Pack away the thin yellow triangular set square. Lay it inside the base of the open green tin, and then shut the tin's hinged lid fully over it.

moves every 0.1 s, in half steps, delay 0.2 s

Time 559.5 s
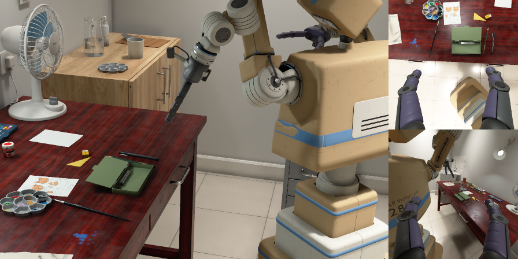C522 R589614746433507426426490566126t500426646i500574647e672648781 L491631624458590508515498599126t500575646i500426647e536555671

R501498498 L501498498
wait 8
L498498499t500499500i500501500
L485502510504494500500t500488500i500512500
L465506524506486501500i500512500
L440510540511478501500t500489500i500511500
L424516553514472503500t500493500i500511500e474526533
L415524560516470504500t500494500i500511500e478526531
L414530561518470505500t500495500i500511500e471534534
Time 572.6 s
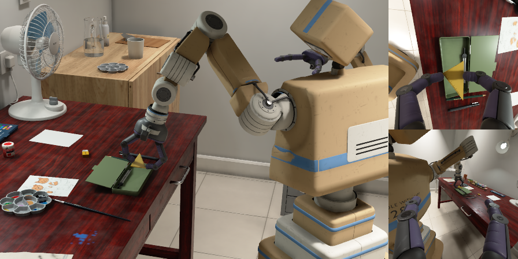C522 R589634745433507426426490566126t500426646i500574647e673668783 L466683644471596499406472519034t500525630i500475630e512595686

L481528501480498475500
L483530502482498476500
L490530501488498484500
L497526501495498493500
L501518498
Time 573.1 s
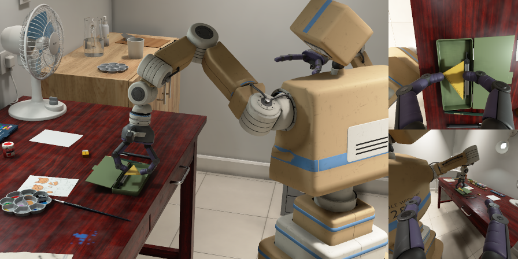C522 R589634745433507426426490567126t500426646i500574647e673668783 L462690644493598483402496520033t500525631i500475630e507605690

L501510498
L501504498
hold
hold
L501494498t500499499i500503499
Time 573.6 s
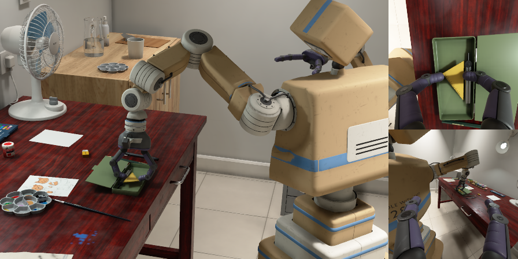C522 R589634745433507426426490566126t500426646i500574647e673668783 L461694644496598481402500519033t500525631i500475630e504608691

L501488498t500500499i500500501
L501480498t500502500i500498500e508484498
L503472499500502500500t500505500i500495500
L499464497503506499500t500506501i500494500
L491458495507512500500t500505500
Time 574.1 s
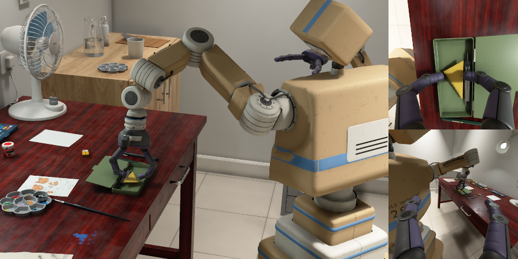C522 R589634745433507426426490566126t500426646i500574647e673668783 L461692644496598481402500519035t500526630i500475630e505607690

L472460489517528498500
L456462484526544499500
L447472479531554502500i500499500
L447478479531556506500
L446484478532558509500e462476381
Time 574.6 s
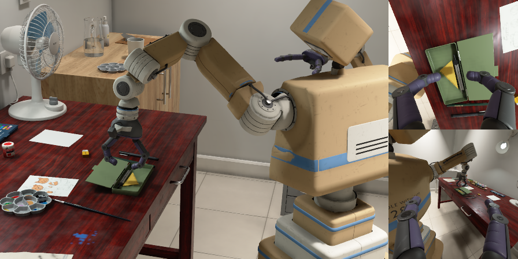C522 R589634745433507426426490566126t500426646i500574647e673668783 L455683642494600495409497542046t500532630i500470630e502599680

L446488481531556513500e468486375
L446494481531556518500e469504376
L446498481530554520500e473520374
L446502481528552523500e477534376
L452506484527546525500e480550387
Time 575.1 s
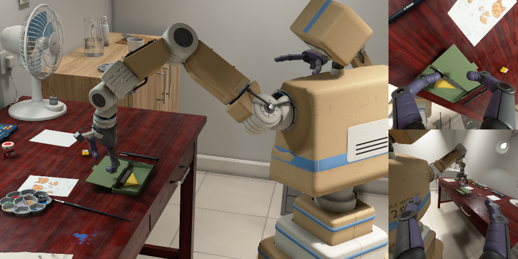C522 R589634745433507426426490566126t500426646i500574647e673668783 L440680638491596527443472577047t500532630i500469630e492595649

L461506487522538522500
L471504490515526518500
L485500494509514512500
hold
L501496498
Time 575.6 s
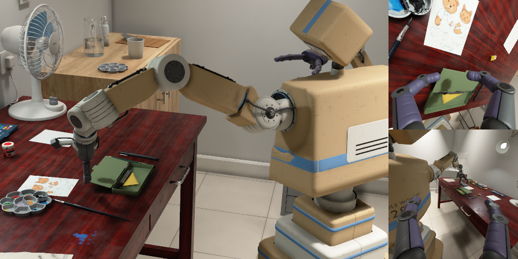C522 R588634745433507426426490566126t500426646i500574647e673668783 L429682635488587549478450584047t500532630i500469630e487607622

L501496498500500500500
hold
hold
hold
hold
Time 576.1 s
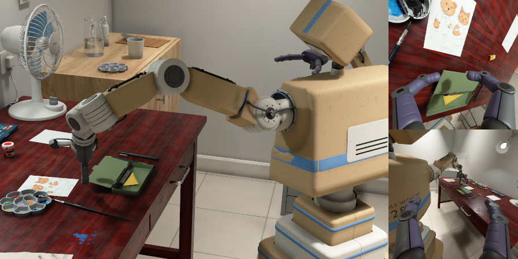C522 R589634745433507426426490566126t500426646i500574647e673668783 L428682635488586550479449583047t500532630i500469630e487609620

L503496502
hold
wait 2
L504508500t500499500i500502499
L504520500t500497500i500506499
L505534503t500499500i500502500
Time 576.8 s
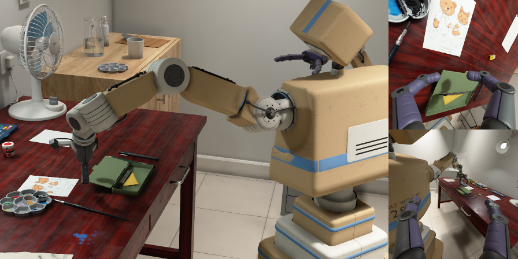C522 R589634745433507426426490566126t500426646i500574647e673668783 L428682635488586550479449583047t500532630i500469630e487608620

L504540505500498500500i500499501
L508532514i500497501
L510520527
L511506534
L511496534
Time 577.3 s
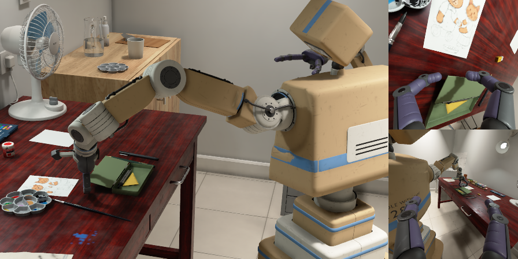C522 R588634745433507426426490566126t500426646i500574647e673668783 L429691637488586550478449583044t500531630i500471630e484611624

L509480524
L511464513
L516452504
L522450499
L532448497e525458509
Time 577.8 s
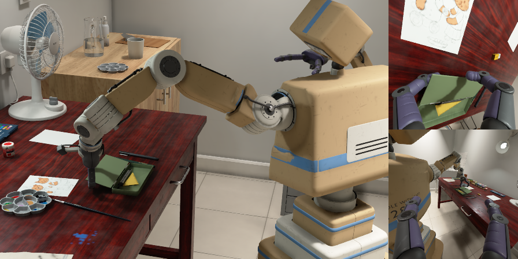C522 R588634745433507426426490566126t500426646i500574647e673668783 L431689644487586550478449583045t500531630i500470631e485606631

L541454496e532450509
L551460495e531454513
L558470492500500500500e528462520
L563482490
L564494493e522474522
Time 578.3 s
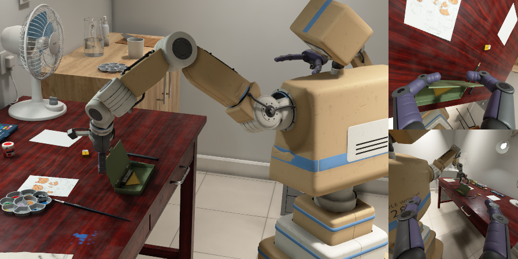C522 R589634745433507426426490566126t500426646i500574647e673668783 L440677643487586550478449583045t500531630i500469631e492595634

L563506504e520476521
L557514517e515482527
L548518530
L541520537
L533518539
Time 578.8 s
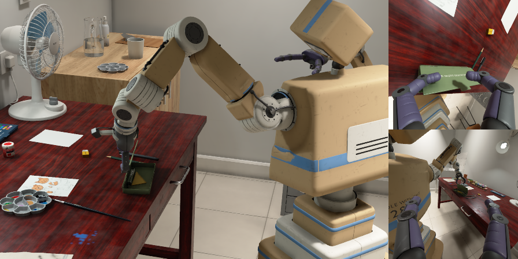C522 R589634745433507426426490566126t500426646i500574647e673668783 L455677643487586550478448583045t500531630i500469631e498588640

L529518537
L521522528
L514526520
L507530508
L503528502
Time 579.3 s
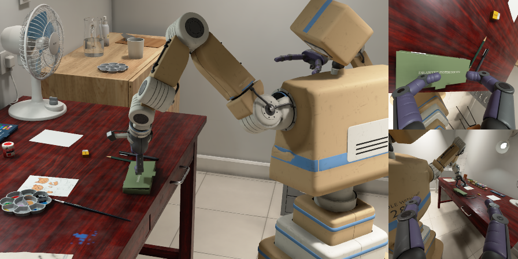C522 R589634745433507426426490566126t500426646i500574647e673668783 L463683653487586549478449583045t500531630i500469631e498588650

L503524499
L502520501
Li500497502
L501512503i500495503
L501500503i500494504
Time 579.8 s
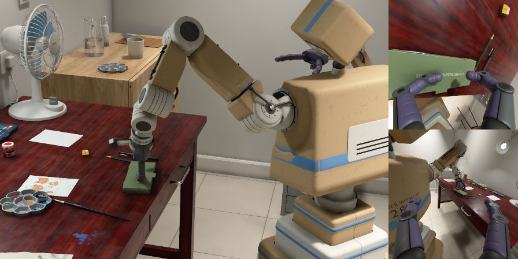C522 R589634745433507426426489566126t500426646i500574647e673668783 L464689654487587548479450584041t500531630i500473628e495591651

L501484503i500493505
L502468501i500494504
L503458499
L503468499i500501499
Li500502498
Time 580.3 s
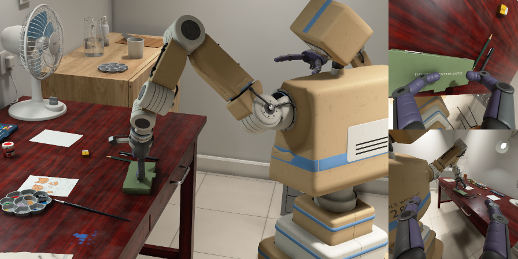C522 R588634745433507426426490566126t500426646i500574647e673668783 L464686654488587548478450584047t500531630i500468632e497590652

L501496498
hold
hold
hold
L505472499499500502500t500504507i500487516
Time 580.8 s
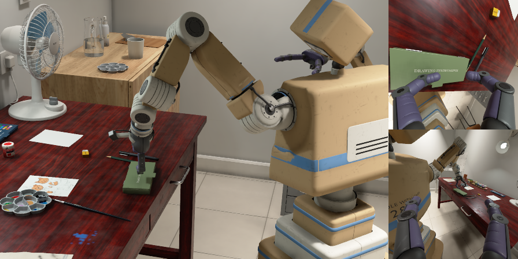C522 R589634745433507426426490566126t500426646i500574647e673668783 L464683654487586549478449583046t500531630i500469631e498588651

L512446500495500501500t500521515i500480515
L528424500486498504500t500528514i500469512e567456543
L541420496478496506500t500536508i500473504e589454562
L551416495473496507500t500522503i500477501
L556420495471496506500t500515500
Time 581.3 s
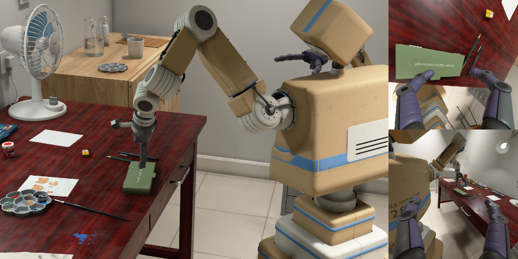C522 R588634745433507426426490566126t500426646i500574647e673668783 L466674654486588545479452585083t500549644i500449646e506582656

L550436497475498507500
L537454496481498505500t500503499
L521474496
L508488498496500500500
L502496497
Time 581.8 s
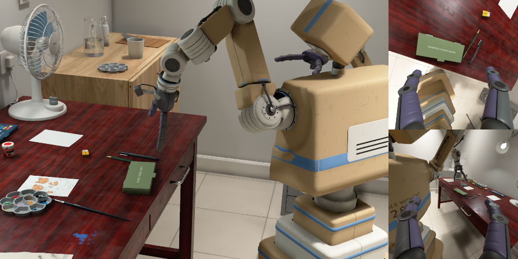C522 R589634745433507426426490566126t500426646i500574647e673668783 L478656653478594525478470593126t500574647i500426647e531576673

hold
hold
hold
hold
hold
L499500497
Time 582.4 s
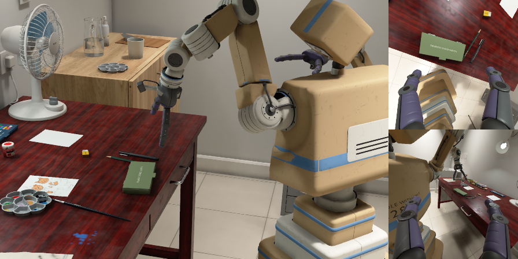C522 R589634745433507426426490566126t500426646i500574647e673668783 L479655652478595523478472594126t500574646i500426647e532576674

hold
hold
hold
hold
hold
hold
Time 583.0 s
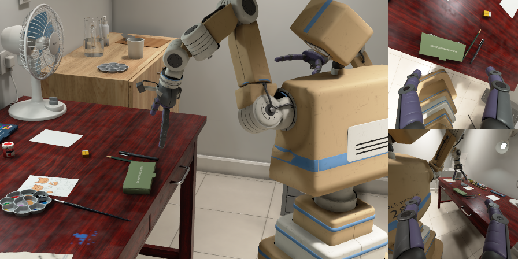C522 R589634745433507426426490566126t500426646i500574647e673668783 L479655652478595523478472594126t500574646i500426647e532576674

hold
hold
hold
hold
hold
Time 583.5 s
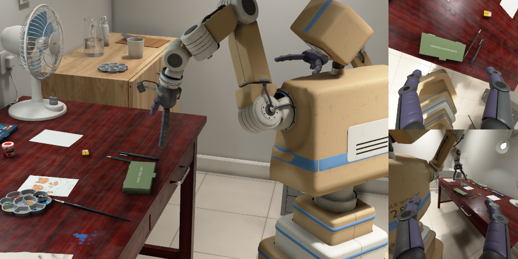C522 R589634745433507426426490566126t500426646i500574647e673668783 L479655652478595523478472594126t500574646i500426647e532576674

done
